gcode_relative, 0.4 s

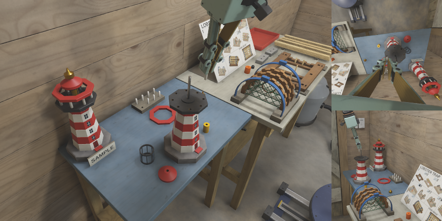R 687 542 338, 27 -6 -96, 25 97 1, 6. Camera 375 1061 664, 52 -57 -64, -74 -67 0

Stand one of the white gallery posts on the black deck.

G91 G1 X-9.6 Y34.8 Z-42.9 A0.0 B0.0 C0.0 S0.4
